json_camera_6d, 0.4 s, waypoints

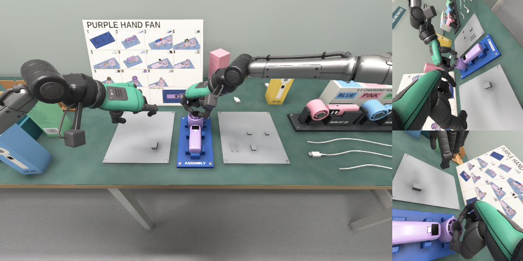R -1 -54 571, -1 61 79, -86 -42 30, 10, tips 18 29 107, 18 63 108, 7 45 65, -10 42 57, -22 41 52. L -166 -35 485, -11 31 94, -94 27 -20, 39, tips 15 -10 115, 15 -84 116, 7 -44 74, -10 -40 66, -21 -39 59. Base. Head 0 39. Camera 451, 0 -66 -75
{"right": {"position": [-0.001, -0.054, 0.571], "rotation": [-0.516, 0.676, -0.527, -0.857, -0.417, 0.304], "gripper": 0.010, "thumb": [0.018, 0.029, 0.107], "index": [0.018, 0.063, 0.108], "middle": [0.007, 0.045, 0.065], "ring": [-0.010, 0.042, 0.057], "little": [-0.022, 0.041, 0.052]}, "left": {"position": [-0.166, -0.035, 0.485], "rotation": [0.318, 0.910, -0.266, -0.942, 0.271, -0.197], "gripper": 0.039, "thumb": [0.015, -0.010, 0.115], "index": [0.015, -0.084, 0.116], "middle": [0.007, -0.044, 0.074], "ring": [-0.010, -0.040, 0.066], "little": [-0.021, -0.039, 0.059]}, "base": [0.000, 0.000, 0.000], "head": [0.001, 0.680]}

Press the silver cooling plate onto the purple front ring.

{"right": {"position": [-0.001, -0.051, 0.575], "rotation": [-0.516, 0.679, -0.523, -0.857, -0.417, 0.303], "gripper": 0.006, "thumb": [0.017, 0.030, 0.105], "index": [0.018, 0.059, 0.106], "middle": [0.007, 0.045, 0.065], "ring": [-0.010, 0.042, 0.057], "little": [-0.021, 0.040, 0.052]}, "left": {"position": [-0.166, -0.035, 0.484], "rotation": [0.318, 0.910, -0.266, -0.942, 0.271, -0.197], "gripper": 0.039, "thumb": [0.014, -0.010, 0.115], "index": [0.015, -0.083, 0.116], "middle": [0.007, -0.044, 0.074], "ring": [-0.010, -0.040, 0.065], "little": [-0.021, -0.039, 0.060]}, "base": [0.000, 0.000, 0.000], "head": [0.001, 0.680]}
